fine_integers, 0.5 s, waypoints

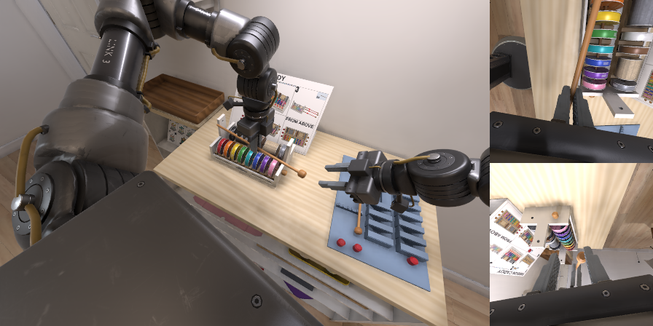R 467 66 234, 6 73 -69, -95 -17 -25, 40. L 447 288 215, 2 -2 -100, 100 0 2, 7. Base. Head 40 50. Camera 109 50 628, 49 41 -77, 64 -77 0
46712,6557,23412,-19158,14398,5571,3981,44652,28786,21532,22060,21951,60,667,0,0,0,6970,8732

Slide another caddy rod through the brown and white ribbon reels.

46732,8841,23384,-19119,14382,5547,3981,44074,29471,20089,20153,24112,11,0,-6,0,-1,6954,8726
